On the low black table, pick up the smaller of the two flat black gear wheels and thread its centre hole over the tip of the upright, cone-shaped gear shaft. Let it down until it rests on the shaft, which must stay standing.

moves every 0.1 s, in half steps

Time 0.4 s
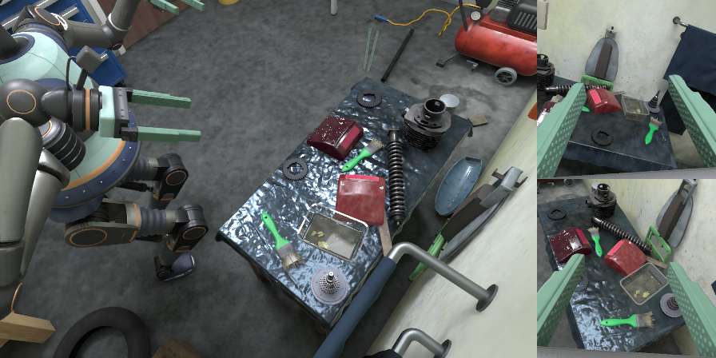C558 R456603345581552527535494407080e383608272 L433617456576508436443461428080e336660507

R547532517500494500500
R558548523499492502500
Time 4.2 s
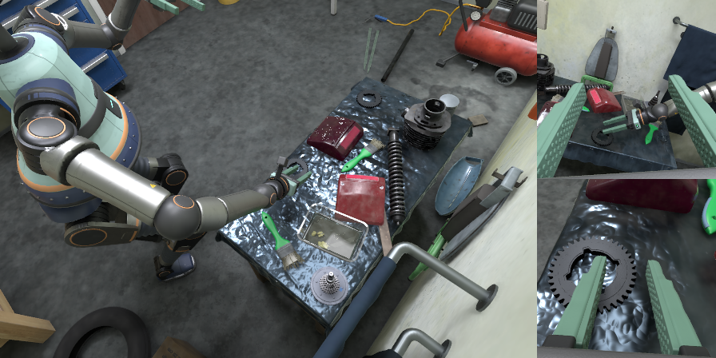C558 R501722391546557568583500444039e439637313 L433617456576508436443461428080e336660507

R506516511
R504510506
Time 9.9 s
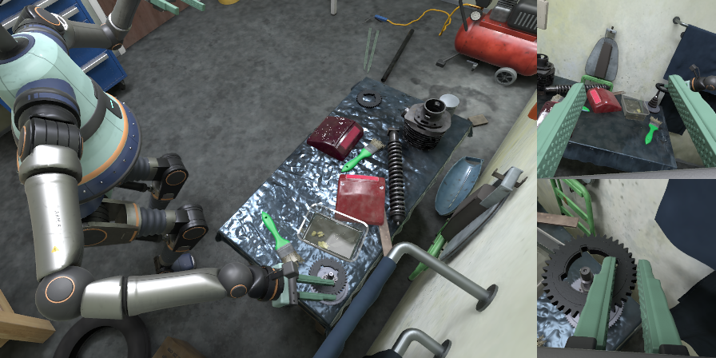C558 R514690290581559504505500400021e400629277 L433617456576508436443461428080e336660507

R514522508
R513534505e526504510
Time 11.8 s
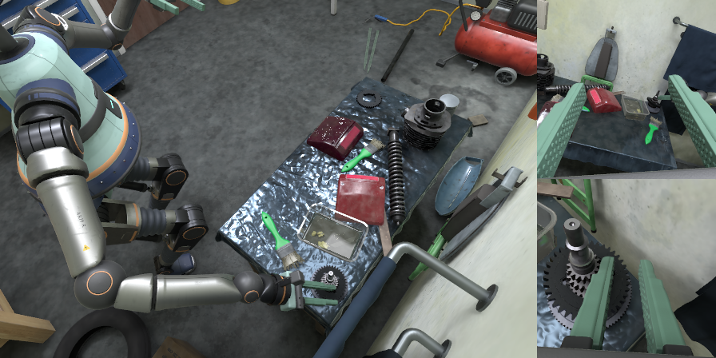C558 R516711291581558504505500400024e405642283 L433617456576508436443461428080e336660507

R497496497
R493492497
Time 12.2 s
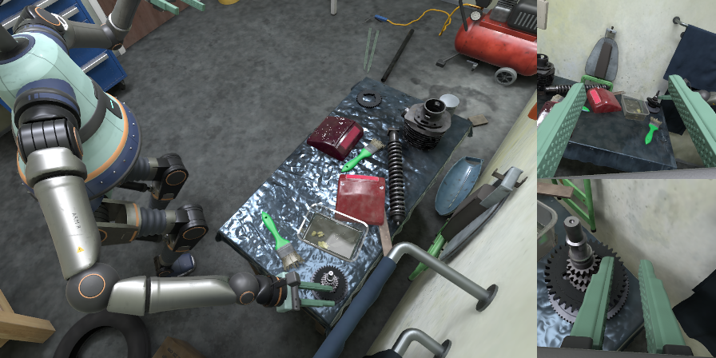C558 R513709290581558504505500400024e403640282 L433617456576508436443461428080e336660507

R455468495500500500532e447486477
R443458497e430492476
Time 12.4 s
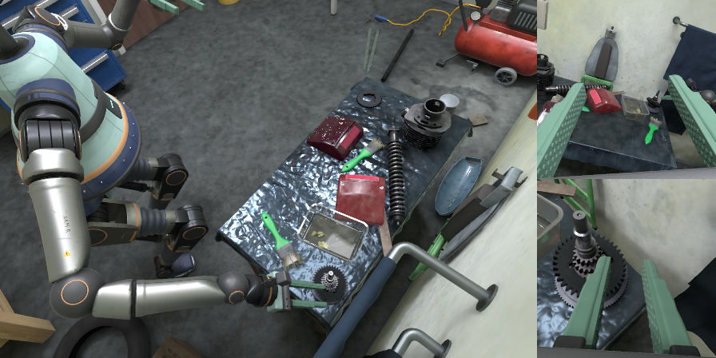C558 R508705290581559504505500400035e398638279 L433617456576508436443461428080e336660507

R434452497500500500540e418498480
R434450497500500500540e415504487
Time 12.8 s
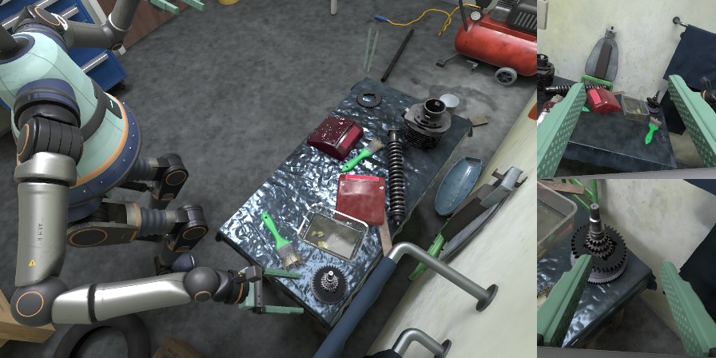C558 R494694290581559504505500400071e380639276 L433617456576508436443461428080e336660507

R470476499e459512505
R485488500
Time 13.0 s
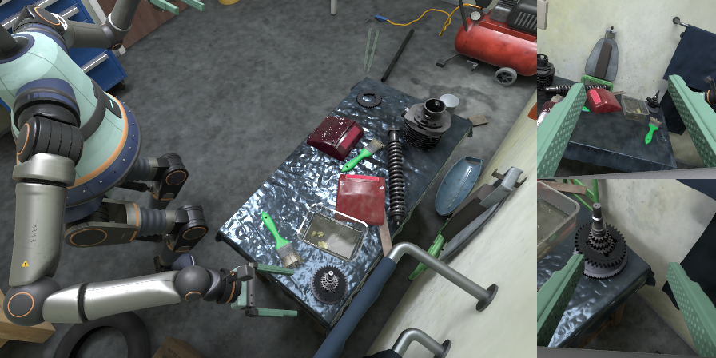C558 R492692289581559504505500400080e375641277 L433617456576508436443461428080e336660507

hold
R500500500
hold
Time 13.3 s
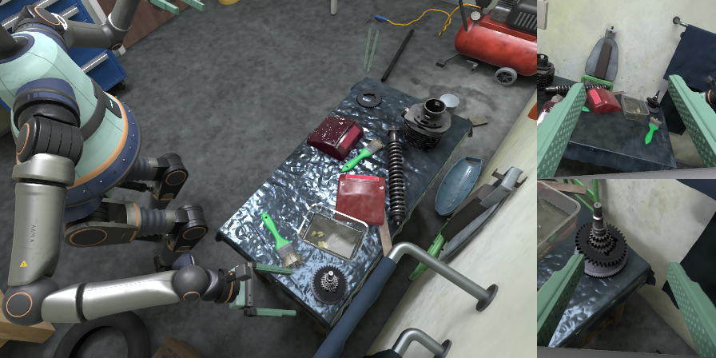C558 R491692290581559504505500400080e374641277 L433617456576508436443461428080e335660507

R500500500500500500460
R508506497500500500460
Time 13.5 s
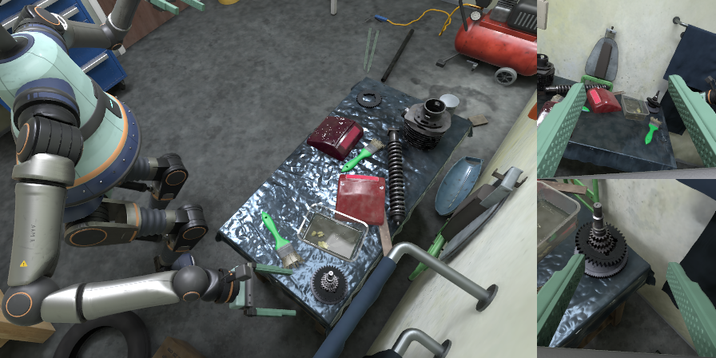C558 R491692289581559504505500400075e374641277 L433617456576508436443461428080e335660507

R522516494500500500460e519518506
R543532489500500500460e542522508
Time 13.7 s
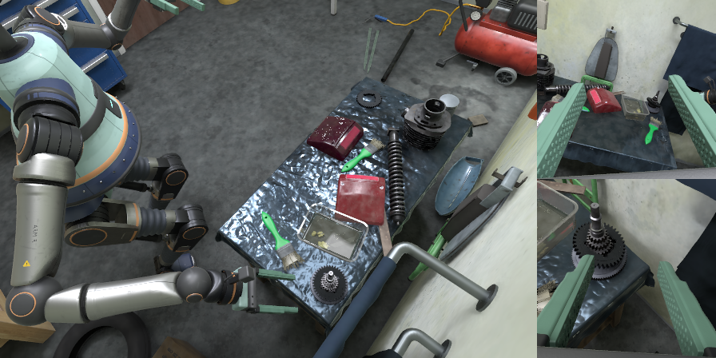C558 R493693289581559504505500400057e376642277 L433617456576508436443461428080e336660507

R562548486500500500460e571508507
R568556486500500500460
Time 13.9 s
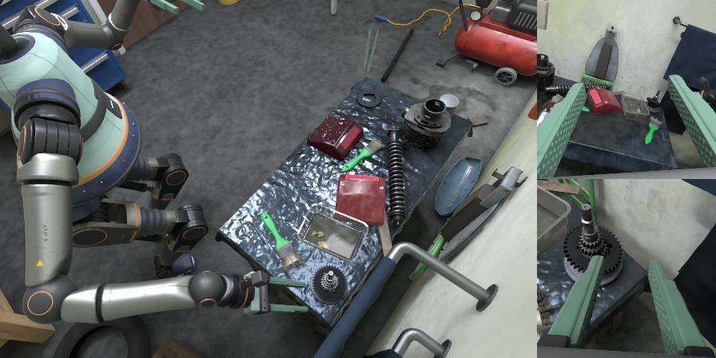C558 R500699287581559504505500400039e384643278 L433617456576508436443461428080e336660507

R565558487500500500461
R560558490e579504523
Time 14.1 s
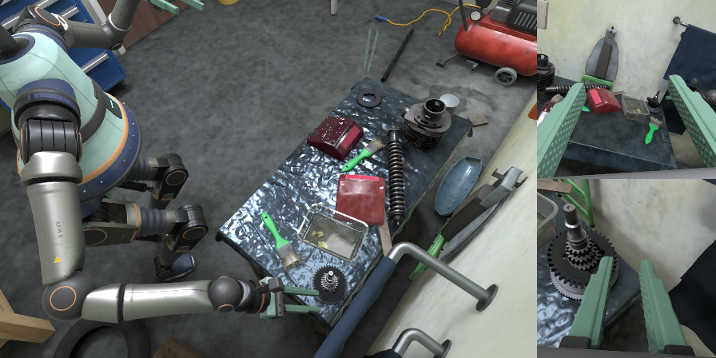C558 R507705286581559504505500400021e393643280 L433617456576508436443461427080e336660507

R550558494e570516530
R539556499e556524533
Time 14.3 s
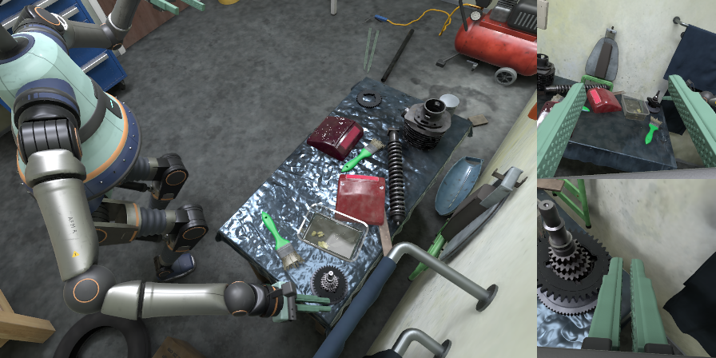C558 R513712285581559504505500400003e401645283 L433617456576508436443461427080e335660507

R523544501e532526528
R509528506
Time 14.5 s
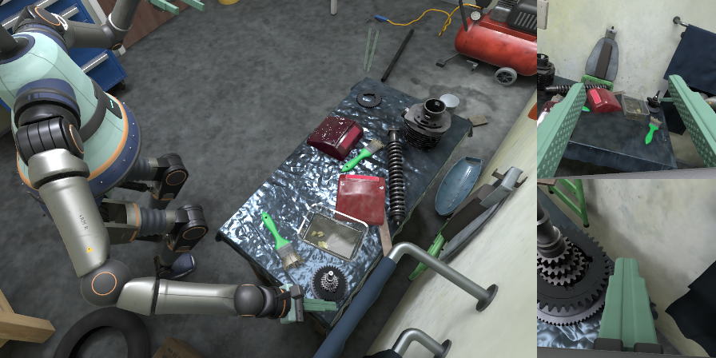C558 R516716285581558504505500400000e405647286 L433617456576508436443461427080e336660507

R500518511
R499510513
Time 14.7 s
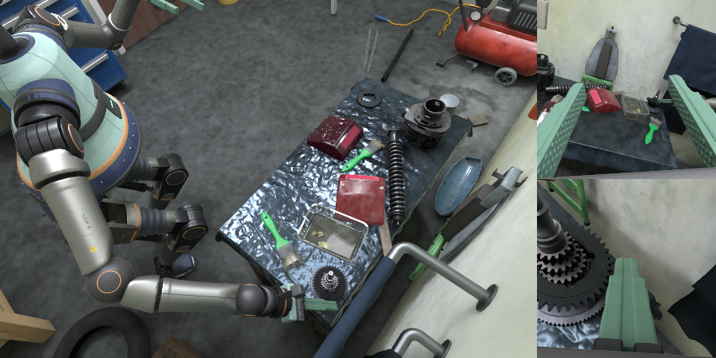C558 R516718286581558504505500400000e405649287 L433617456576508436443461428080e336660507

R499504513
R496500509
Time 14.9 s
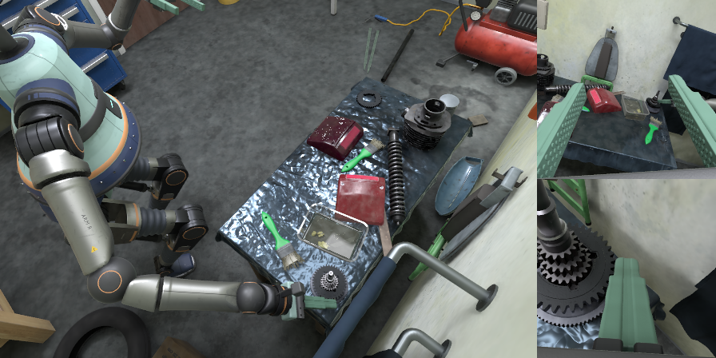C558 R516719288581559504505500400000e405650288 L433617456576508436443461428080e336660507

R495496496
R492490488e499476487
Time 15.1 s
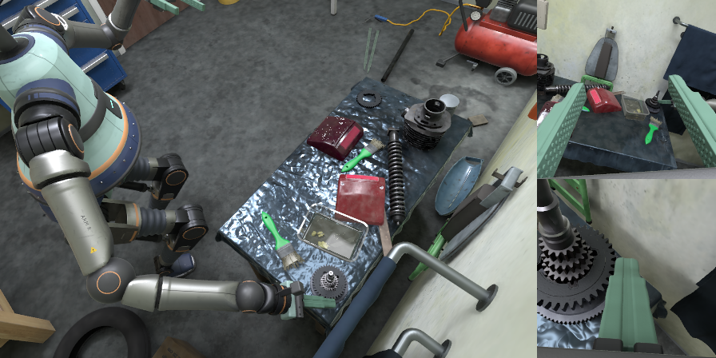C558 R516719287581559504505500400000e404650287 L433617456576508436443461428080e336660507

R486482488e488476482
R474474494500500500518e468486478
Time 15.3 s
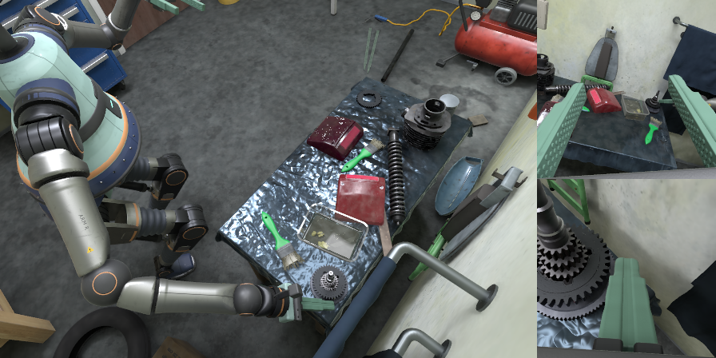C558 R514717286581559504505500400000e403647285 L433617456576508436443461428080e335660507

R460460497
R448448496500500500540
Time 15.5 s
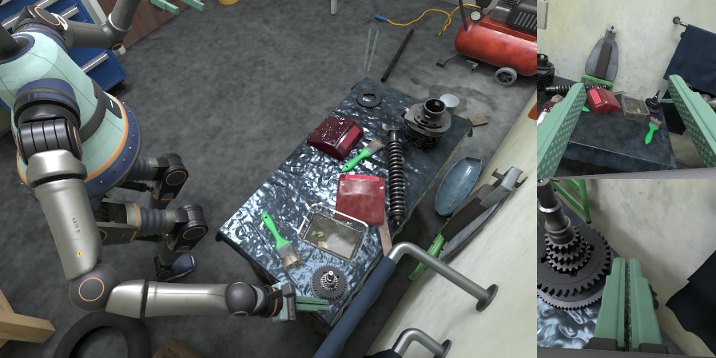C558 R510713286581559504505500400007e397646283 L433617456576508436443461428080e336660507

R439436495500500500540
R437430496500500500540
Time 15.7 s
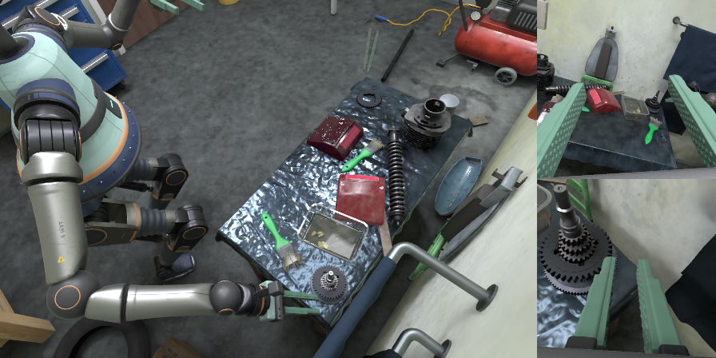C558 R503706285581559504505500400025e389644279 L433617456576508436443461428080e336660507

R441434498500500500535
R446442500e426508501
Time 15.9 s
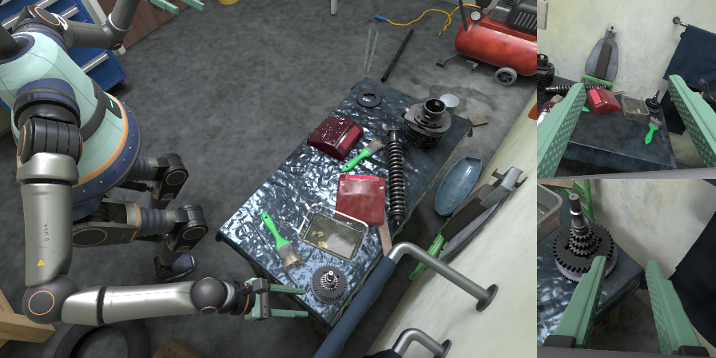C558 R496698285581559504505500400043e380642277 L433617456576508436443461428080e336660507

R461460500e445520508
R477476499e467514506
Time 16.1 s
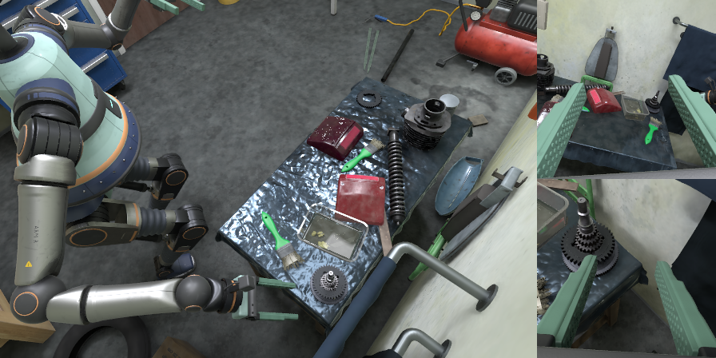C558 R492693285581559504505500400060e374644278 L433617456576508436443461428080e336660507

R489490500e486506503
R497498501e495502502
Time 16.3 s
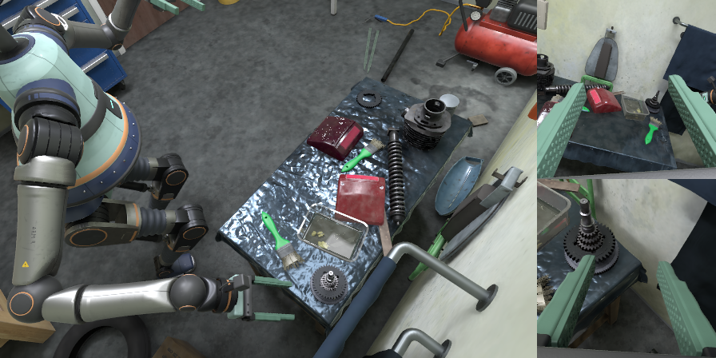C558 R491692285581559504505500400060e372645279 L433617456576508436443461428080e336660507

hold
hold
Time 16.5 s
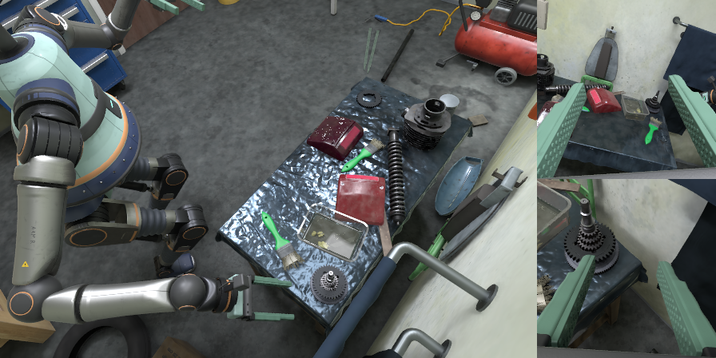C558 R490692285581559504505500400060e372645279 L433617456576508436443461428080e335660507

R500500500
hold
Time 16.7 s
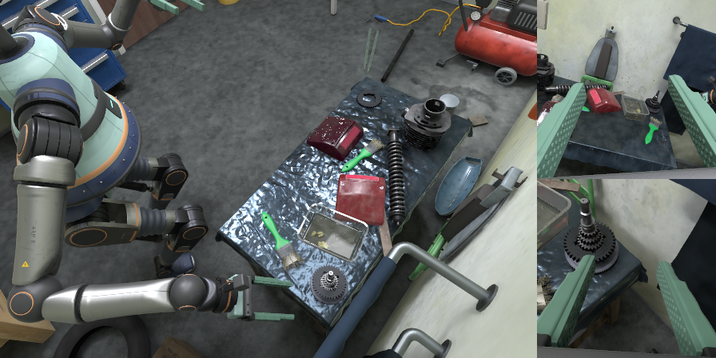C558 R490692285581559504505500400060e372645279 L433617456576508436443461428080e335660507

hold
hold
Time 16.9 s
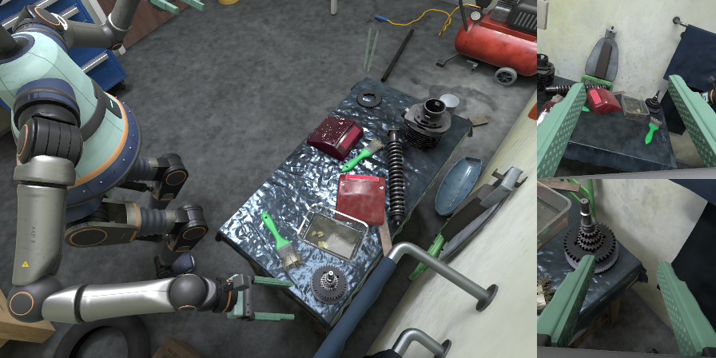C558 R490692285581559504505500400060e372645279 L433617456576508436443461428080e335660507

hold
hold
